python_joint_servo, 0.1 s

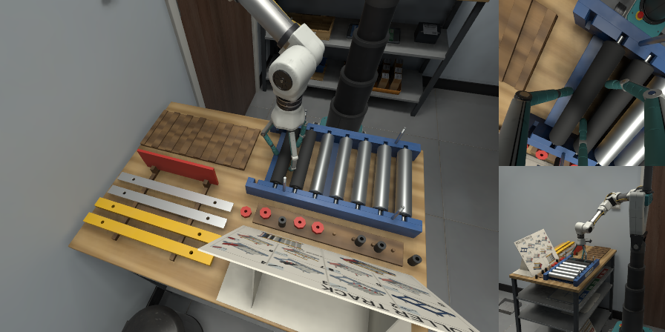R joints 78 40 -119 103 69 -58 -18, 510 -180 43, 0 0 -100, 0 100 0, 74, tips 0 -25 199, 45 28 199, -43 28 199. Torso joints 528. Base. Camera 983 -86 683, -52 -24 -82, -32 95 -7
arm.servo_j([1.359, 0.690, -2.076, 1.803, 1.207, -1.010, -0.308])
arm.gripper.move(0.074)
arm.move_thumb(0.000, -0.025, 0.199)
arm.move_index(0.045, 0.028, 0.199)
arm.move_middle(-0.043, 0.028, 0.199)
torso.move(0.528)
base.move(0.000, 0.000, 0.000)

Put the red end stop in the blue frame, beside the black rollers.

arm.servo_j([1.357, 0.688, -2.076, 1.798, 1.208, -1.008, -0.311])
arm.gripper.move(0.080)
arm.move_index(0.051, 0.030, 0.199)
arm.move_middle(-0.049, 0.029, 0.199)
